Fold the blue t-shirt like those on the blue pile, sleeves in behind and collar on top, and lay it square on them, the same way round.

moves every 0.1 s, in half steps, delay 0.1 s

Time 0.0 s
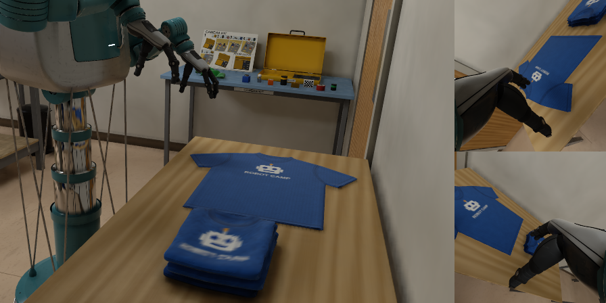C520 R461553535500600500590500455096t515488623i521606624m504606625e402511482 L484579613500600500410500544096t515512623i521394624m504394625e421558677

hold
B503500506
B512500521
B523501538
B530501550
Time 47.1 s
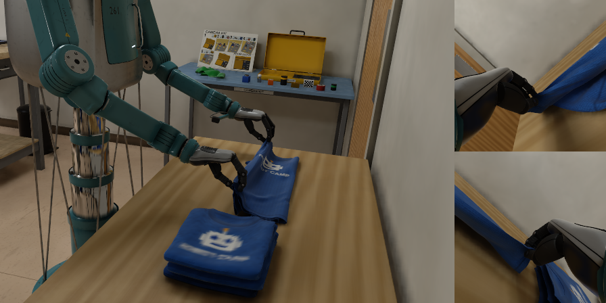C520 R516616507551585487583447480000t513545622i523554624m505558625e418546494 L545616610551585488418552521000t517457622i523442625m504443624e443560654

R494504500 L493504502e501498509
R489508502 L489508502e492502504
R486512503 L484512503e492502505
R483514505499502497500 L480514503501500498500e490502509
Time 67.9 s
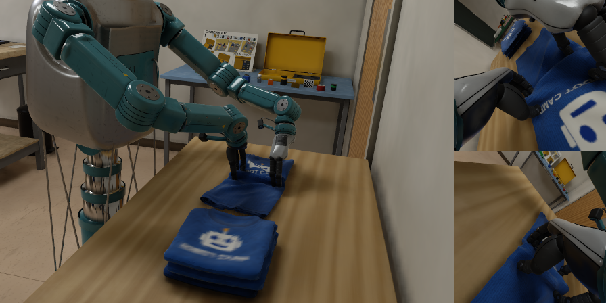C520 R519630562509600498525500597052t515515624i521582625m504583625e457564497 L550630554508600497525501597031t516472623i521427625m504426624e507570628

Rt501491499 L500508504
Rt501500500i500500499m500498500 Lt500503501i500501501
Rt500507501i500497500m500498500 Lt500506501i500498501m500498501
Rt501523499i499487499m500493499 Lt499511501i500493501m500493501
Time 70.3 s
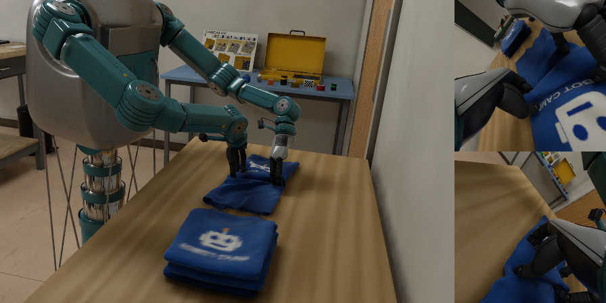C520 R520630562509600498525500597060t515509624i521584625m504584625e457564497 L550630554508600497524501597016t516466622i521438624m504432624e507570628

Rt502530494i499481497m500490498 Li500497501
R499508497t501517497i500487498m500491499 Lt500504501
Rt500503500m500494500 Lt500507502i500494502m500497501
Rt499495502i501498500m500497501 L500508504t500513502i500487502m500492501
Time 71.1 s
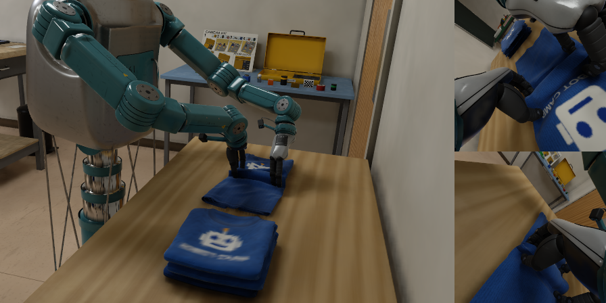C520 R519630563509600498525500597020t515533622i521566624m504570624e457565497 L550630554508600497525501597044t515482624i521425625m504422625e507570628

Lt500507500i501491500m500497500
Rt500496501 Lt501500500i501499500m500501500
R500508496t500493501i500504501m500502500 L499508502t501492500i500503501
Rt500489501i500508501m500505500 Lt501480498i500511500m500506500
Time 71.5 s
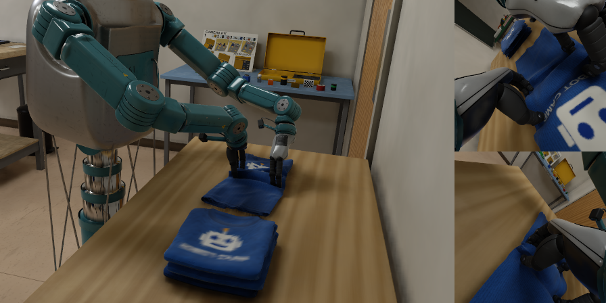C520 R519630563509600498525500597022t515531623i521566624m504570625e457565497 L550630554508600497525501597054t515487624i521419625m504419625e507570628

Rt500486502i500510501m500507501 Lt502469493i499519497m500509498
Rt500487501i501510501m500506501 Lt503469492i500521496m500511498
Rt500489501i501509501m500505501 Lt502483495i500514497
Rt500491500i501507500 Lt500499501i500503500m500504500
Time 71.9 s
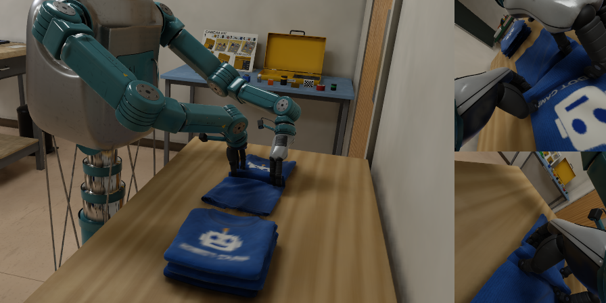C520 R520630562509600498525500597040t515520624i521574625m504576625e457564497 L550630554508600497525501597010t517458619i521436623m504429623e507571628

Rt501493500i500506500 L502506501t499506503i500500501m500502501
Rt501494500i500505500 L502508501t499507503i500499501
R498508499 L501508503t499507503i500498502
Rt501501500i500500501m500498500 Li500497502m500500501
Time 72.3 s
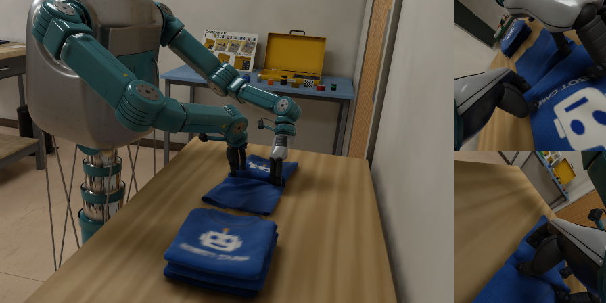C520 R520630562509600498525500597049t515514624i521578625m504578625e457564497 L550630554508600497525501597013t516462621i521437623m504432624e507570627

Rt501508500i500497500 Lt499507502i500495502m500498501
R499510497t502521497i500488498m500494498 Lt499512502i500491502m500495501
Rt503533492i500480495m501490497 Lt500515502i500488502m500494501
R499508497t503530492i500481496m501489498 L501508503t500515501i501488501m500494500
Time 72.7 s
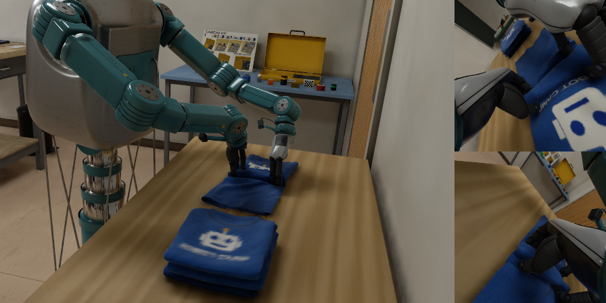C520 R519630562509600498525500597034t515524623i521572624m504574624e457564497 L550630554508600497525501597023t515470623i521435624m504430625e507570628

Rt501515496i500489498 Lt500512501i501488501m500495501
R501506498t500500501i500497500m500497501 Lt500510500i501490500
Rt499496502i500498501 L499508502i501491501
R499508497t499495502i500500501m500499501 Lt501505500
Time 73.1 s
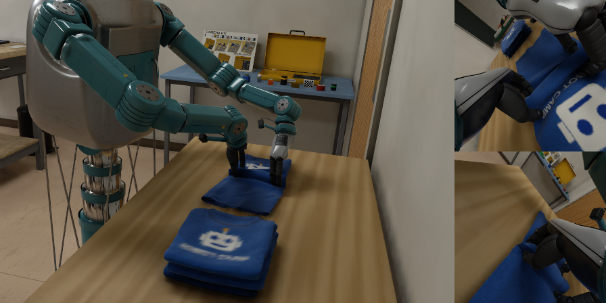C520 R519630562509600498525500597010t517539620i521563623m505566623e457565497 L550630554508600497525501597043t515482624i521425625m504424626e507570628

Rt499494502i500501501 Li500495501m500499500
Rt499495502i500502501 Lt501496500i499500500m500501499
Rt500495502m500500501 Lt501489499i499505500m500504499
Rt500495502i500503501 Lt501482498i500510499m500506499
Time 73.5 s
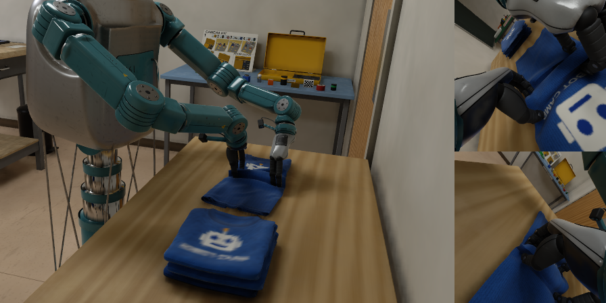C520 R519630562509600498525500597015t515534622i521562624m505566624e457565497 L550630554508600497525501597045t515484624i521423625m504424625e507570628

Lt501479496i500513498m500507499
Ri500503501 Li500511498m500506499
Rt500494501i500504501m500502500 Lt500493499m500505499
R500508496t500491501i500507501m500505500 Lt500501501i500501500m500503500
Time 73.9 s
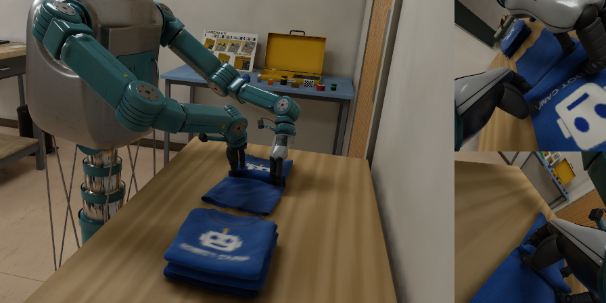C520 R519630562509600498525500597016t515533623i521563624m505566625e457565497 L550630554508600497525501597015t516463621i521435623m504431624e507570628

Rt500488501i500509501m500507500 Lt499505502i500499501
Rt500489501i500509501m500506501 L499508502t499505502m500501501
Rt500490501i500508501m499505501 Lt500505502
Rt500492501i500507501m499504501 L501508503t500504501i500498501
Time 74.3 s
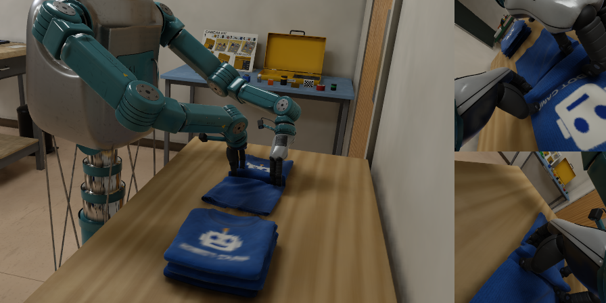C520 R519630562509600498525500597032t515524624i521570625m504572625e457565497 L550630554508600497525501597017t515467623i521436624m504434624e507571628

Lm500501500
Rt501499501i500501501m500499501
R499508497t501507500i500497500m500498500 Lt500504501i500497501m500500501
Rt502517497i500491498m501495499 Lt500506501i500495501m500497500
Rt503525493i500485496m501492497 Lt500508501i501494501m500495500
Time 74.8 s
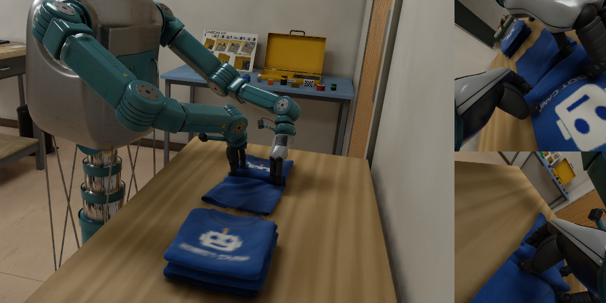C520 R519630562509600498525500597037t515521624i521572625m504573625e457564497 L550630554508600497525501597019t515469623i521436624m504434625e507570628

Rt502518495i500489497m500493498 Lt500508501i501493501m500495500
R500506500t500505499i500496500m500497500 Lt500507501i501493502m500496501
Rt499496502i500500501 Lt500506501i500493502m500497501
R501506498t499495502i500501501 L499508502t500506501
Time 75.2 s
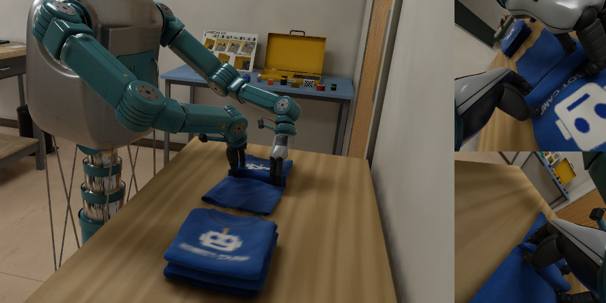C520 R519630562509600498525500597010t516539621i521562623m504566623e457565497 L550630554508600497525501597029t515475624i521432624m504430625e507570628

R501508498t499495502m500501501 Li500494501
Ri500502501
Rt500496501 Lt501499500i500499500m500502500
Rt500495501i500503501m500501501 L499508502t501493499i500504500
Rt500493502i500505501m500502501 Lt501485497i500509498m500504499
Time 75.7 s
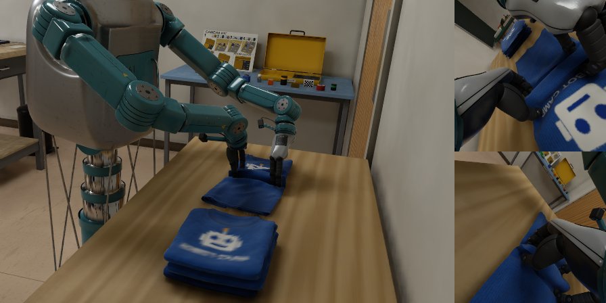C520 R519630562509600498525500597015t515534623i521563624m504566624e457565497 L550630554508600497525501597035t515479625i521429625m504428625e507570628

Rt500491502i500506501m500503501 Lt502479495i500513497m500506498
R499508497 Lt501484496
Rt500492501i501506501 Lt501495499i500504500
Rt500492501i501505501m500502501 L502506501t500502501i500500501m500501501
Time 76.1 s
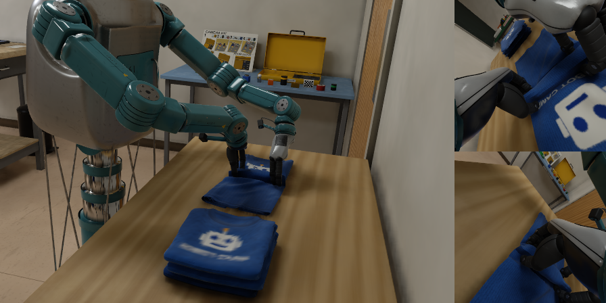C520 R520630562509600498525500597022t515530624i521566625m504568625e457565497 L550630554508600497525501597010t516462621i521440623m504434624e507571628

Rt500492501i501505501 L502508501t500504502i500499501m500500501
R499508497 Lt499504502
Ri500504501 L501508503i500498501
Rt501500501i500500501m500498501 Lt500503501
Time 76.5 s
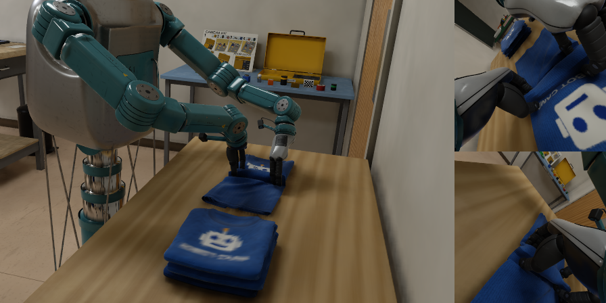C520 R519630562509600498525500597030t514524624i521569625m504569625e457564497 L550630554508600497525501597012t516465623i521440624m504435624e507570628

Rt501506500i500498500m500498500 Lt500504501i500497501
Rt502516496i500491498m500495498 Lt500506501i500495501m500499501
Rt503526492i499485495m500491496 L501508503t500507501i500493501m500498501
R499508497t502518495i499489497m500493498 Lt500507501
Rt501506499i500496499m500497500 Lt500507501i500493502
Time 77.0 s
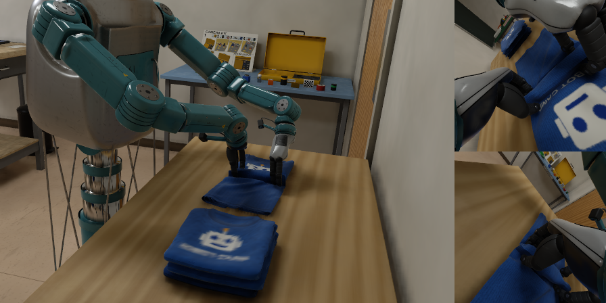C520 R519630562509600498525500597012t516536622i521562624m504564624e457565497 L550630554508600497525501597017t515468624i521439624m504435625e507570628

R499506497t500500501i500499501m500500501 Lt500506501i500493502m500498501
Rt500498501i500500501 Lt500505501
R501508498t500497501 L499508502t500504501i501494502
Rm500499501 Li501494501
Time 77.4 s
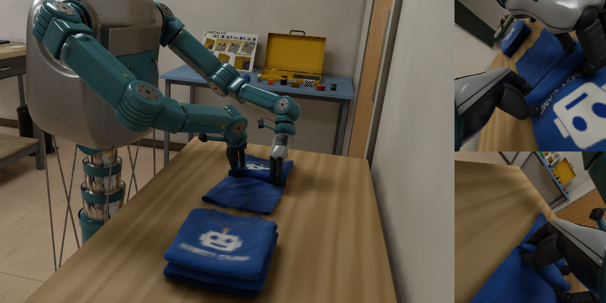C520 R519630562509600498525500597010t516536622i521561624m504563624e457565497 L550630554508600497525501597025t515474625i521434625m504433626e507570628

Rt500498501i500501501 Lt500499500i501499501m500502500
Rt500497501i500502501m500500501 Lt501493498i500503499m500503499
Rt500495502i500503501m500502501 Lt501487497i500507498m500504498
Rt500494502i501504501 L499508502t502484496i499509497m500505498
R499508497t500497501i500502501m500500501 Lt501485495i499510497m500505498
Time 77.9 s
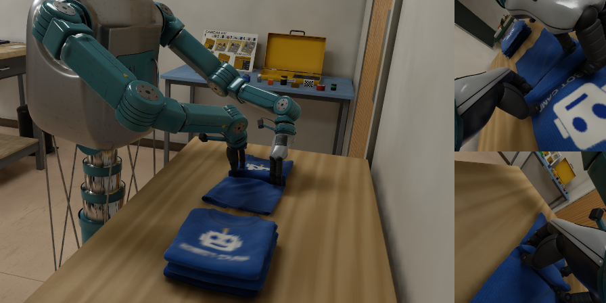C520 R520630562509600498525500597013t515534623i521561625m504563625e457565497 L550630554508600497525501597015t515467623i521438624m504436624e507571628

Rt500497501 L501506503t502480492i499513496m500507498
Ri500501501m500499500 L502506501t502482493i500512496m500506498
L502506501t502485494i500511497
R500508496t500497501i501502501 L502508501t502487495i500509497m500504499
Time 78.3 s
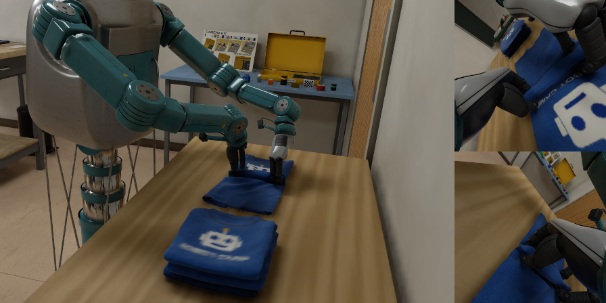C520 R520630563509600498525500597015t515532624i521561625m504563625e457565497 L550630554508600497525501597004t516460622i521442623m504440623e507571628

Lt501491497i500507498m500503500
Rt500499500i501500500 Lt501492498i500506499
Rt500505499i500496499m500498499 L501508503
Rt501510497i499493498m500496499 Lt500493498
Rt501513496i499491497m500495498 Lt500494498i499504499
Rt502515495i499491496m500495498 L499508502t500493498i499505499
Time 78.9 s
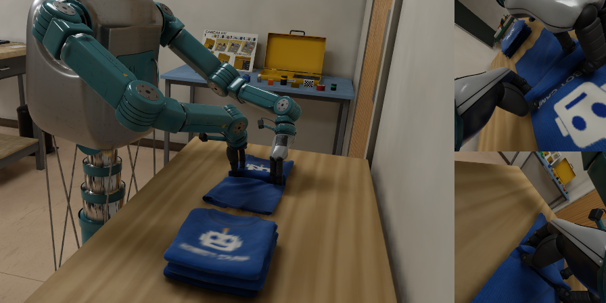C520 R520630562509600498525500597010t515535623i521559625m504561625e457565497 L550630554508600497525501597005t516461623i521442624m504441624e507570628

Rt502522491i499486494m500493497 Lt501486495i499509497m501505499
R499508497t503527487i499482492m501491496 L501508503t502480492i499513495m501506498
Rt504532484i499479490m501489495 Lt504470485i499520491m501510496
Rt505532484i500478490 Lt504469484i499521490m500510495
Lt504468483i498522490m500511495
R498508499t504532483i497478490m500488495 Lm500511495
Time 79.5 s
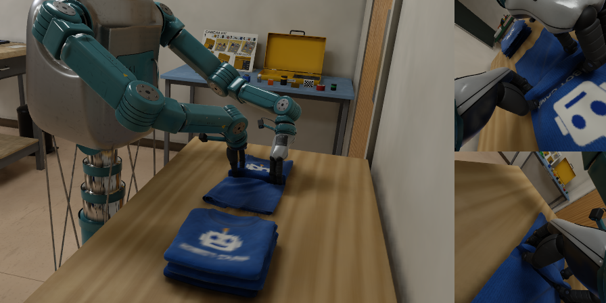C520 R520630562509600498525500597005t516538623i522557624m504560624e457565497 L550630554508600497524501597003t518460623i524443624m505442624e507570628

Rt505532483i500477489 Lt503467482
Rt505533483 Li496523489m501511495
Ri499476489m501487495 Lm501512495
hold
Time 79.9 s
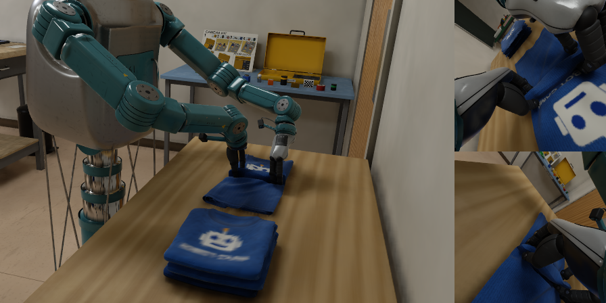C520 R519630562509600498525500597005t515538623i520557624m504559624e457565497 L550630554508600497525501597002t517460623i522443625m505443624e507570628

L501508503t504466481i498524488m500512494
Rt505534482m501487494
Ri499476488 Li499525488
hold
hold
R499510497 Lt504465481
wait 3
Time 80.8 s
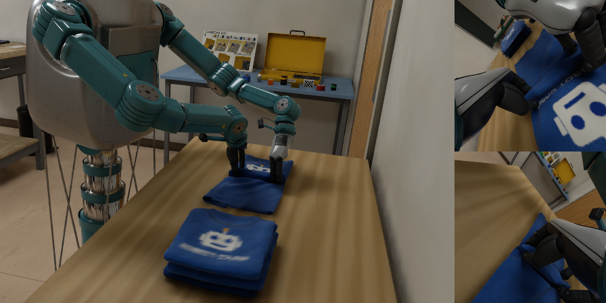C520 R520630562509600498525500597005t515538623i521557625m505559625e457565497 L550630554508600497525501597002t516460623i520443625m504444624e507570628

hold
hold
hold
hold
hold
hold
hold
hold
Lm500512494
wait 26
R498506499 L501506503
R498504499 L500502504
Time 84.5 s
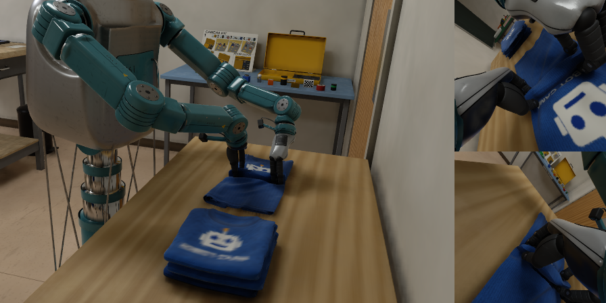C520 R520630562509600498525500597005t515538623i521557625m505559625e457565497 L550630554508600497525501597002t516460623i520443625m502445624e507570628

R497496501 L502496507
R499490502 L502488507
R500482504 L502482505501500498500
R500478506499498502500 L502478507
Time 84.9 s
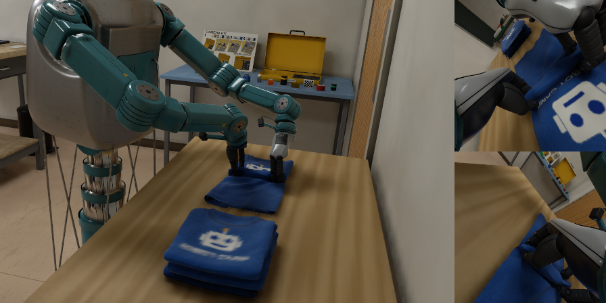C520 R519629563509600498525500597005t515538623i521557625m505559625e458564497 L550628555508600498525500597002t516460623i520443625m502445624e507571629

R500476506 L502478507t504465481
R500476506 L502478507
R500478506 L501476509
R501476509 L502476511i499527487
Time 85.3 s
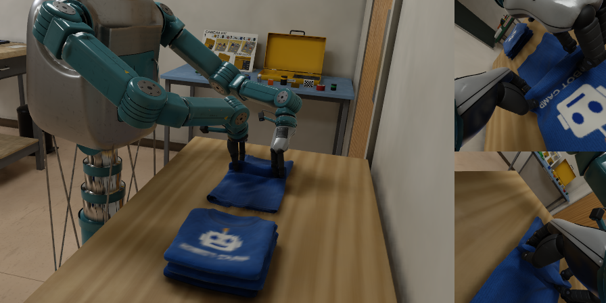C520 R519624564508600497524501597005t515538623i521557625m505559625e459562496 L551624556509600498525500597001t516460623i520442625m502445624e508570632

R503474514 L503476514
R505474517 L505474517i499527487
R504472518 L506472519t504464480m503512494
R505470521 L506470519
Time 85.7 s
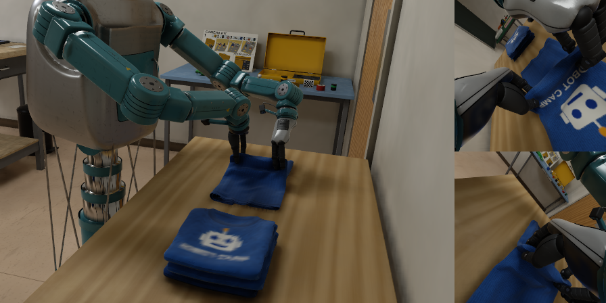C520 R520618566508600497524501597005t515538623i521557625m505559625e460560497 L551618559509600498525500597002t517460623i522443626m502445624e509569636

R506468524 L506468524
R505468525 L505468525
R507468526 L507468528m499513494
R509466529 L509466527
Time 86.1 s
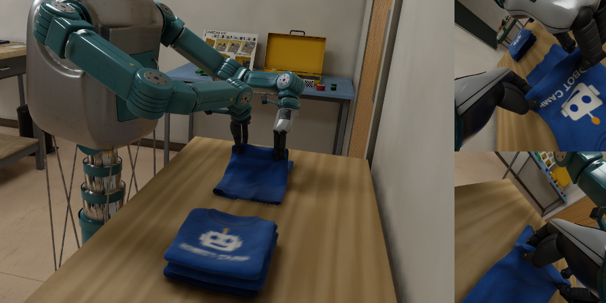C520 R521611571508600497524501597005t515538623i521557625m505559625e463557499 L552611564509600498525500597002t517460624i521443626m506444625e510567640

R509466529 L509464529
R508464531e517476517 L509464529
R508464531 L508466531502500501500
R508464531 L508466531
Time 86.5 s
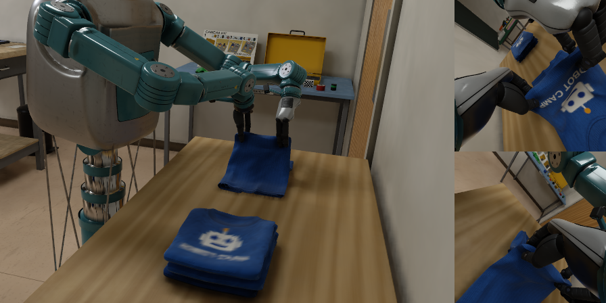C520 R523604577508600497524501597005t515538623i521557625m505559625e467553503 L554604570509600498525500597002t517460624i521443626m504445625e512565645

R508466531 L509464529
R508464531 L510464531
R508464531 L509466529
R510466529e515468523 L509466529
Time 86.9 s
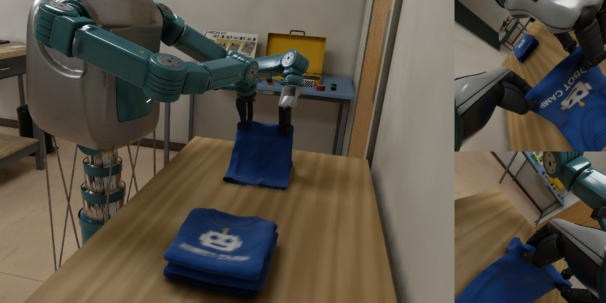C520 R525596584508600497524501597005t515538623i521557625m505559625e470548508 L556596577509600498525500597002t517460624i521443626m504445625e513562650

R509466527e515458518 L507466526
R507466526e515456518 L507466526
R507466526e512458519 L507466526
R509466527e509466522 L509466529
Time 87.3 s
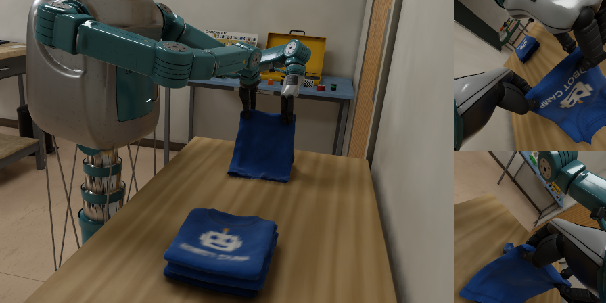C520 R527589590508600497524501597005t515538623i521557625m505559625e474541513 L558589583509600498525499597002t517460624i521443626m504445625e514559653

R509466529 L509466529
R509466529 L509466529
R509466529 L509466529
R509466529e506468530 L509466529
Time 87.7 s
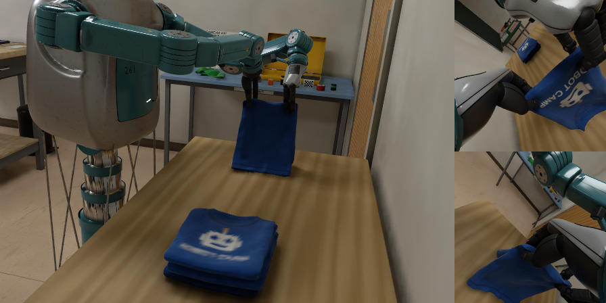C520 R529582596508600497524501597005t515538623i521557625m505559625e476535519 L560581589509600498525499597002t517460624i521443626m504445625e515555657

R507466526e505462527 L507466526
R506466524e502470524 L508468524
R506470519e501480522 L506470519
R505474515 L506472513
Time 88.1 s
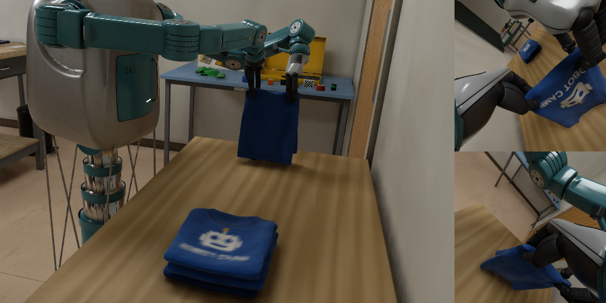C520 R530574602508600497524501597005t515538623i521557625m505559625e477528525 L562574595509600498525499597002t517460624i521443626m504445625e516551659

R504474512 L505474510
R504474508 L504476508
R502474507 L502476507
R502476505e501478509 L502476507
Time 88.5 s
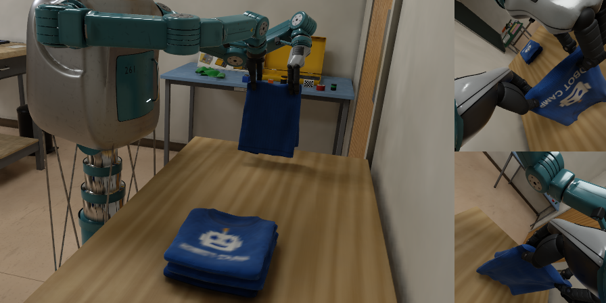C520 R531569604508600497524501597005t515538623i521557625m505559625e477525529 L563568597509600498525500597002t517460624i521443626m504445625e517548660

R502478505e498474506 L502476505
R502478505e496476505 L500478504
R501480503 L501480503
R501484503 L501484503
